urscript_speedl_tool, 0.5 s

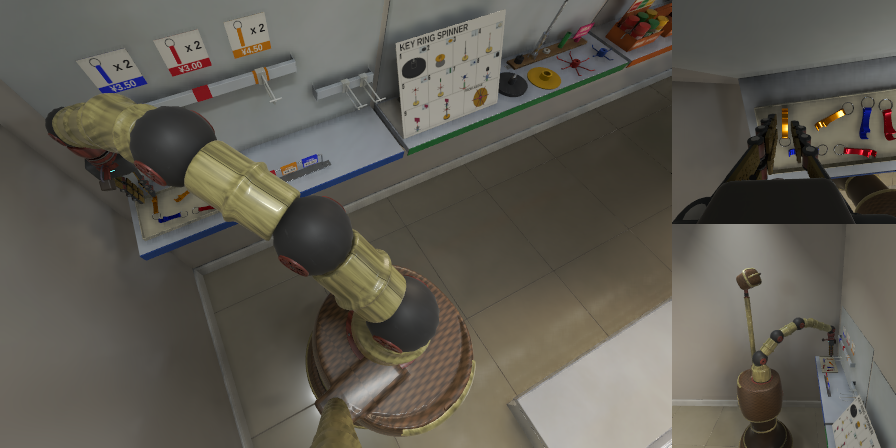R -564 759 484, -2 100 4, 94 0 35, 22. Base. Camera 825, 1 89 45, 100 -1 0

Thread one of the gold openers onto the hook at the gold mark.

speedl(in_tool([-0.002, 0.003, 0.023, -0.01, 0.00, 0.03]), a=5)
rq_move(213)
set_base([0.000, 0.000, 0.000])
